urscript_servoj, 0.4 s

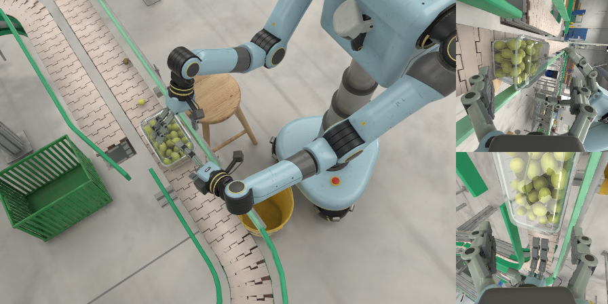R joints 44 -12 83 2 -100 95, 647 -99 1027, 42 24 -88, -90 2 -43, 104. L joints 49 -6 51 60 -79 12, 661 -24 1016, 19 -90 -39, 3 -39 92, 104. Torso joints 489. Camera 760 459 2064, -18 -37 -91, -83 55 -6
servoj([0.7704, -0.2109, 1.4481, 0.0412, -1.7398, 1.6565]) # right
rq_move(0) # right
servoj([0.8585, -0.1050, 0.8915, 1.0540, -1.3806, 0.2063]) # left
rq_move(0) # left
set_torso([0.489])

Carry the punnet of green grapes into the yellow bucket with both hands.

servoj([0.7797, -0.2154, 1.2992, 0.0339, -1.6130, 1.6660]) # right
servoj([0.8356, -0.1200, 0.8177, 1.0785, -1.2929, 0.1198]) # left
